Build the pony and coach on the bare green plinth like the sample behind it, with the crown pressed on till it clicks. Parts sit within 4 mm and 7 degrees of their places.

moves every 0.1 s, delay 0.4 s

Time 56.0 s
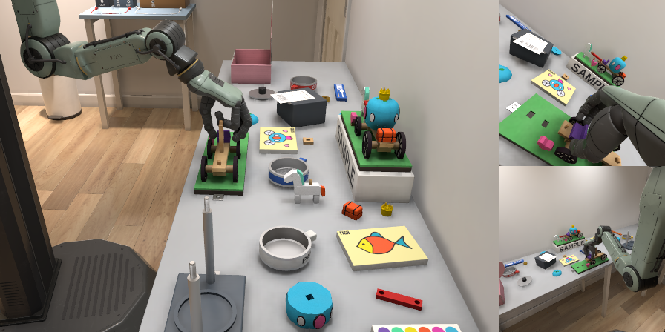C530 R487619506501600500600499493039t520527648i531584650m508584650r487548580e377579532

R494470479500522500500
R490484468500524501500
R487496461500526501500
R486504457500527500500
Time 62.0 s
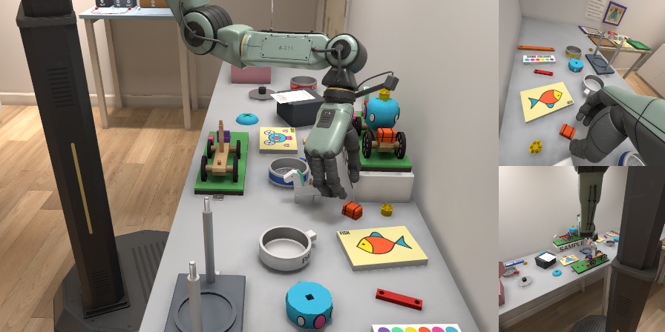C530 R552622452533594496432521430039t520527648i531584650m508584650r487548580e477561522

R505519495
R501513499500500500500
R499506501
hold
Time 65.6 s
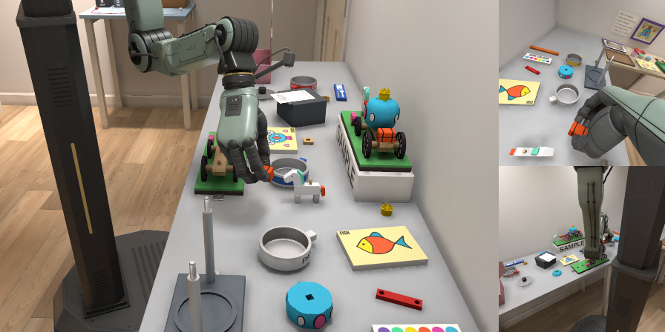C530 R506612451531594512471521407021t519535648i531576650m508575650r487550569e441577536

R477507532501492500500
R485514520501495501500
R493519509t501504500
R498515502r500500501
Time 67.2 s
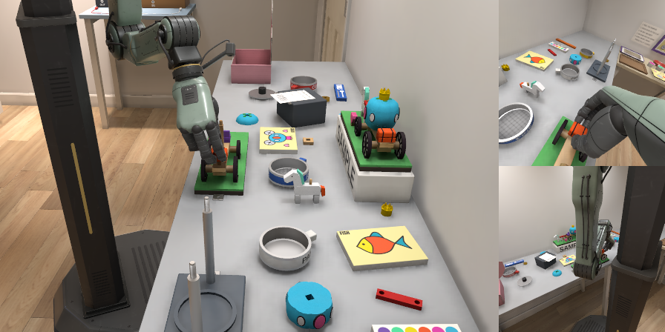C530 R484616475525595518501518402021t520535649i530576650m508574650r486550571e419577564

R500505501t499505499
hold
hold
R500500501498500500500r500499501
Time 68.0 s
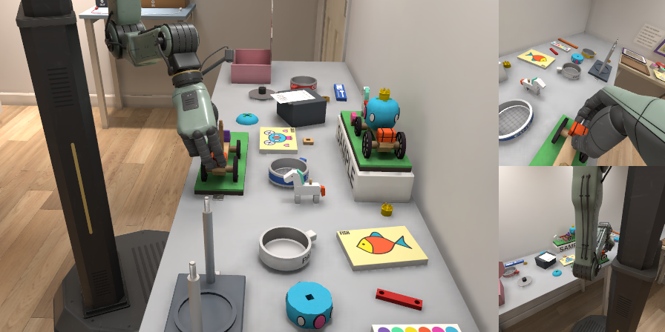C530 R484619475525595517503517401021t519535649i530576650m508574650r487550571e418577566

hold
R500501500500500500500i500497499r500501499
Rt499506499
Rt500505499
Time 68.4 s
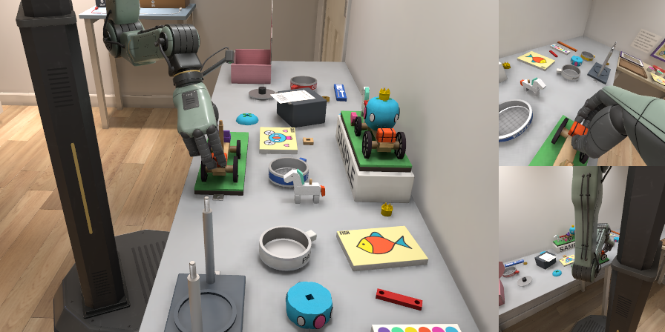C530 R484619475525596513503513401021t519535649i530576650m508574650r487550572e416577567

Rt500502500i500499500m500499500r500499500
Rt501500500i500501500m500501500r500499501
Rt500499500
Ri500502500m500502500
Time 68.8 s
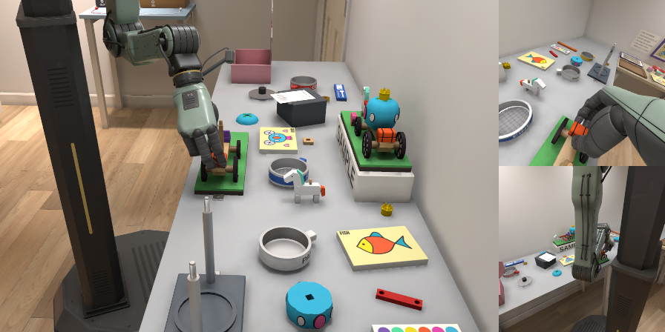C530 R484619475525596513503512401021t519535649i531575650m508574650r486550571e416577568

Rt500499499
Rt500497499i500504500m500504500
Rt500496500i500504500m500506501
Rt500498500m500507501
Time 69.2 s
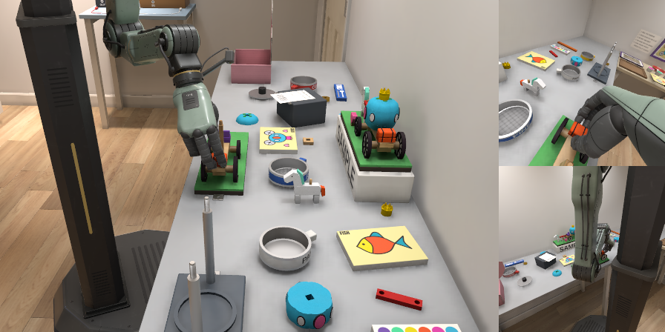C530 R484620475525596513503513401023t520533649i531576650m508574649r487549572e416577568

hold
R500499500m500504501
R500490500m500501500r500499503
R500481500t500501500m500499500r500499505
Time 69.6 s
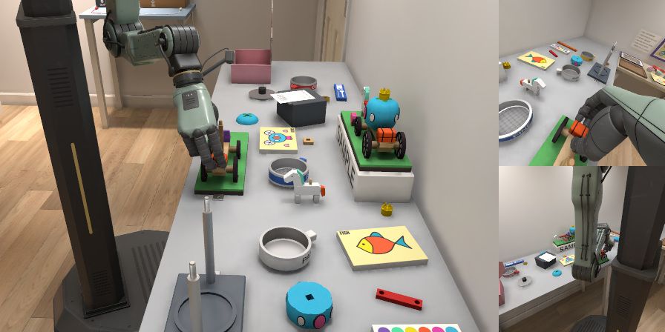C530 R484620475525596513503513401030t519530649i531581650m508578649r487550572e416577568

R500478500r500499505
R500479500r500500504
R500487500
Rr500500502
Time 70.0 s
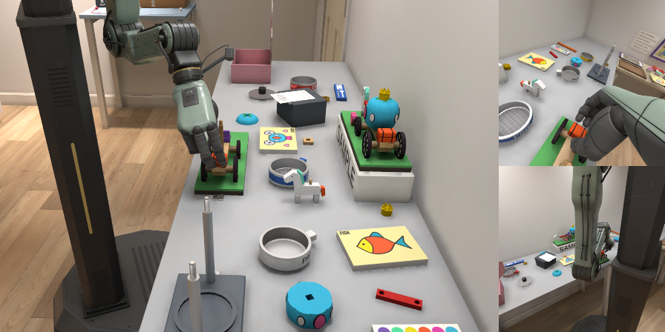C530 R484618475525596513503513401032t519530648i531581650m508582650r487549573e416577567

hold
hold
R501490501t500496500i500504500m500504500
R503481503t500493500i500507500m500507500
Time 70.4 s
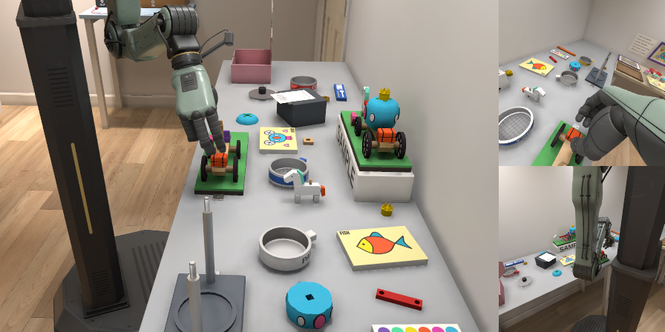C530 R484610475525596513503513401031t520531648i531581650m508581650r487548579e418577566

R508477512500498500500t500490500i500510500m500510500
R515479522500496501500t500489500i500510500m500511500
R521485532500494502500t500489500i500511500m500511500
R525491538499493502500t500489500i500511500m500510500
R528494539499491502500t500489500i500511500m500510500
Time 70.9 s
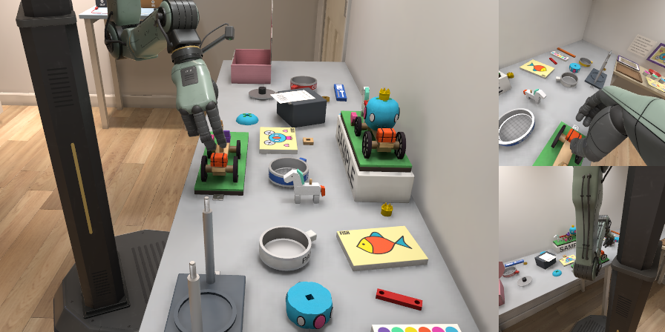C530 R485605476525596513503512401038t519528649i531585650m508585650r487548580e418577564

R530496538500490501500t500489500i500510500m500510500
R531496538500489501500t500493500
R532496539499488502500
R534496539499487502500
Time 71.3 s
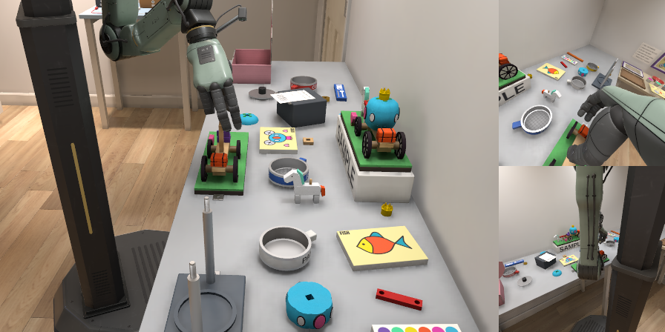C530 R493599489521597513511511401066t519514649i531599650m508599650r487548580e415577562

R535496539499487502500
R536496539499486502500
R538496539498486502500
R539495539498485502500
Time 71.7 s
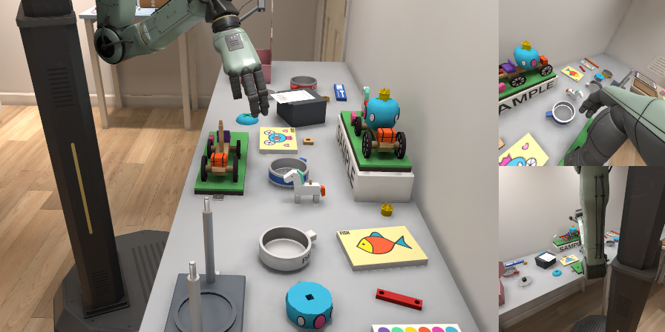C530 R504597504517598514524510403085t519504649i531608650m508608650r487548580e414578557

R539495538498485501500
R539496537498485501500
R541496535498485501500
R542495533498486501500
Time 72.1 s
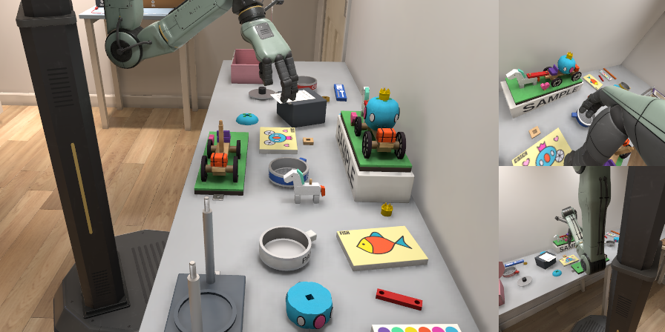C530 R521595523510599513544507411086t519504649i531609650m508609650r487548580e424579552

R543495532498486501500
R544497531498486501500
R545499530497487500500
R545505529497487500500
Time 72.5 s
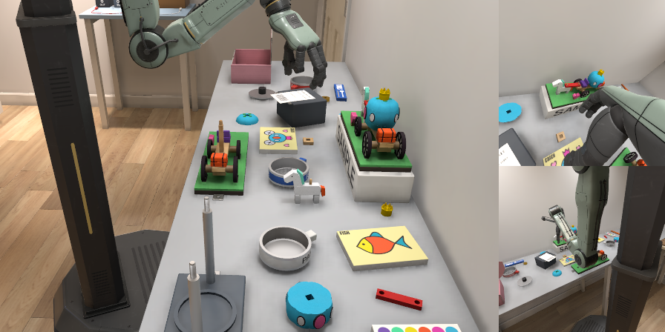C530 R539593540504599510563505423086t519504649i531609650m508609650r487548580e439578551

R543513528498487500500
R536524524498488499500
R527537518498490499500
R517546513499491499500
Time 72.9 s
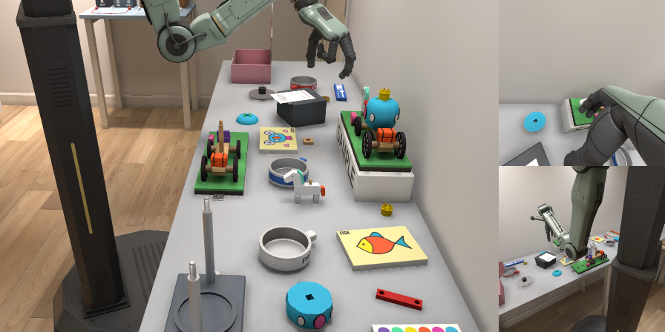C530 R555592552501600507576504435086t519504649i531609650m508609650r487548580e456575555

R509550507499492498500
R504545502499495498500
R501534500500498499500
R501520499
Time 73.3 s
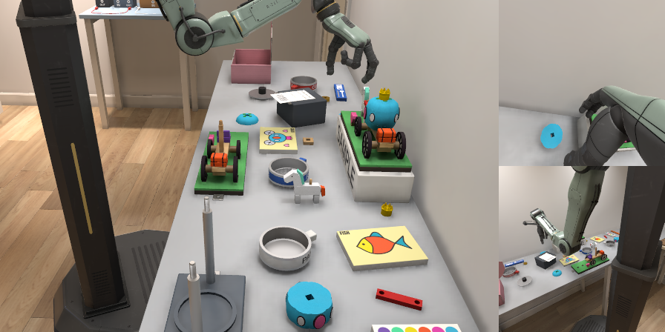C530 R573602564499600502587502451086t519504649i531609650m508609650r487548580e465571558

R500509499
hold
hold
hold
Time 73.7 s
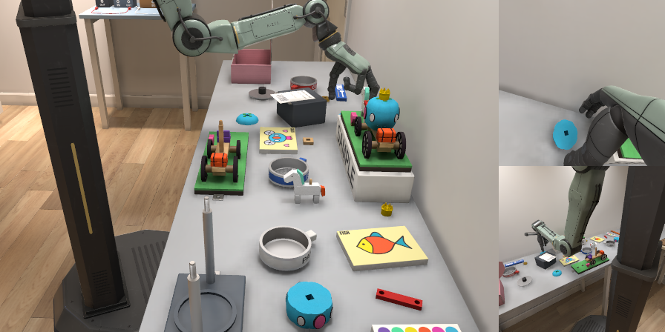C530 R576620566499600500591501459086t519504649i531609650m508609650r487548580e463572558

R501502500500504500500
R501504500500508500500
R502507501500512500500
R503508502500516500500
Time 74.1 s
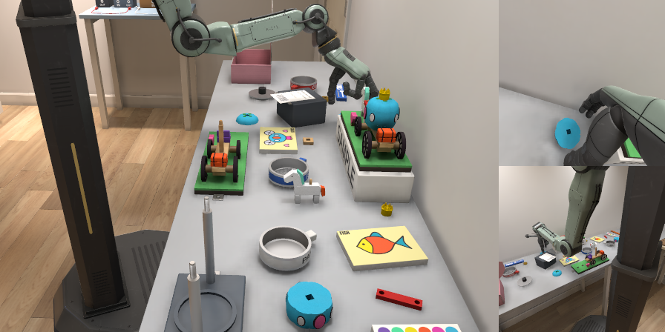C530 R576622566500600500591500459086t519504649i531609650m508609650r487548580e462572558

R503508502499518500500
R502509502499519500500
R502511502500517500500
R502513501500513500500
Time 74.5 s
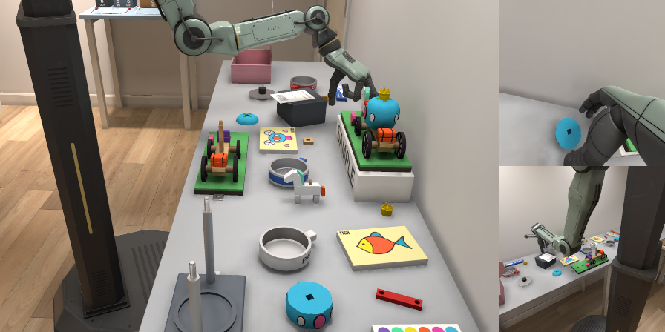C530 R576624566500600501587501451086t519504649i531609650m508609650r487548580e464572559

R501515501500508500500
R501514501
R500509500
hold
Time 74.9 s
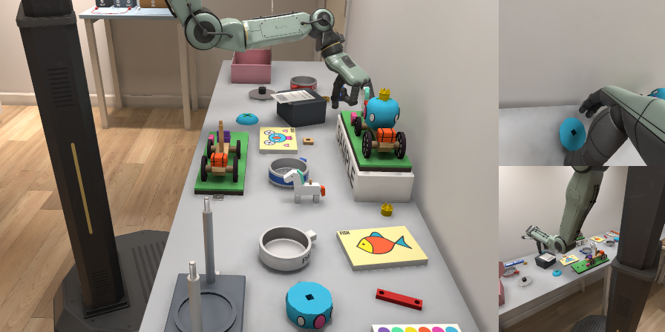C530 R577629567500600500568500427086t519504649i531609650m508609650r487548580e470569563

hold
hold
Rt500505500i500498500m500497500
Rt500506500i500496500m500495500
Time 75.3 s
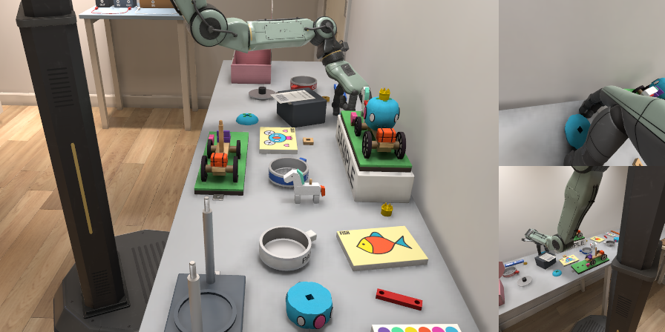C530 R578634567500600500563500422086t519504649i531609650m508609650r487548580e473567564

Rt500506500m500495500
Rt500505500i500496500m500495500
Rt500504500i500496500m500495500
Rt500504500i500496500m500495500
Rt500504500i500496500m500495500
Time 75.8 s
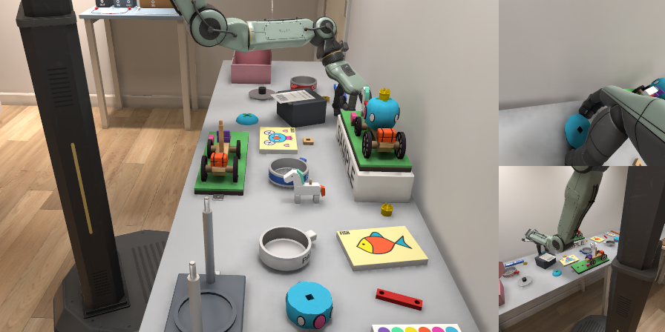C530 R578634567500600500563500422080t519507649i531607650m508606650r487548580e473567564

Rt500504500i500496500m500495500
Rt500504500i500495500m500495500
Rt500499500i500495500m501500500
Ri500495500m500501500
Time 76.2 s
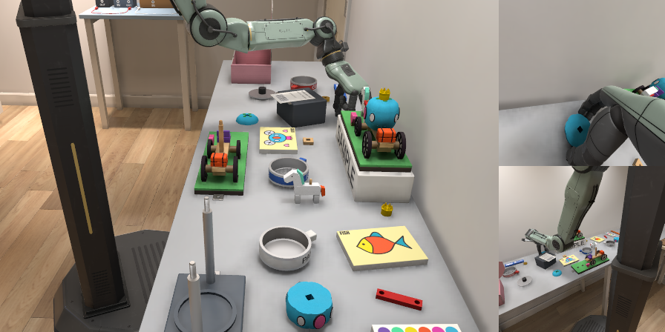C530 R578634567500600500563500422068t519513649i531601650m508599650r487548580e473567564

Rt500503500i500499500m500498500
Rt500509499i500499499m500496499r500500497
Rt501510499m500495499r500500496
R500495500i499496500m500495499
